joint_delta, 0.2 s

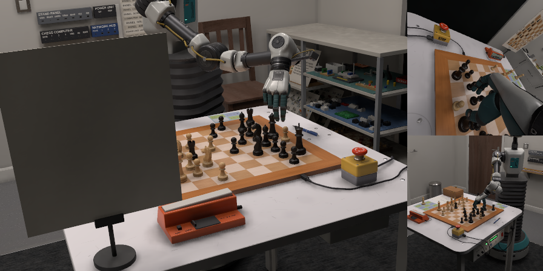R joints 52 3 51 -34 -89 73, 627 -360 107, -1 -1 -100, 21 -98 1, 44, tips 15 17 124, 23 76 125, 6 77 125, -10 41 65, -22 39 59. Torso joints 306. Base. Camera 1220 -1781 591, -50 80 -33, 86 51 -7

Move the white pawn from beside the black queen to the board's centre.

R505490461493529528499t500500500i500500500m500500500r500499501l501500500 B500500500
